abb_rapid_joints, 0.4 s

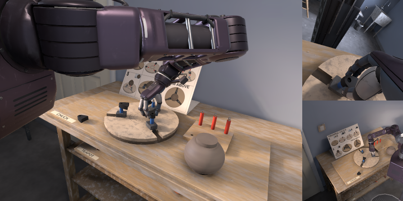R joints 93 54 -116 92 128 -76 -101, 399 -217 930, -7 -7 -100, -62 78 -1, 20, tips 13 20 104, 21 50 105, 5 55 105, -9 36 47, -18 35 43. Torso joints 704. Base. Camera -180 -327 1239, 90 18 -40, 21 -98 5
MoveAbsJ [92.6,53.7,-115.7,92.2,128.2,-75.9,-101.4], vmax, fine, tool0;
g_MoveTo 20.5;
Set_thumb [13.0,19.7,104.0];
Set_index [20.5,50.3,105.4];
Set_middle [5.3,55.3,105.0];
Set_ring [-8.7,36.1,46.7];
Set_little [-18.2,34.6,42.9];
Set_torso [703.8];
Set_base [0.0,0.0,0.0];

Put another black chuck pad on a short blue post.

MoveAbsJ [92.5,53.9,-115.7,92.5,128.0,-75.6,-101.3], vmax, fine, tool0;
g_MoveTo 22.9;
Set_thumb [13.0,17.4,104.1];
Set_index [20.5,52.5,105.2];
Set_middle [5.4,57.2,105.0];
Set_ring [-9.0,35.5,47.1];
Set_little [-17.6,33.8,43.6];
Set_base [0.0,-0.1,0.0];
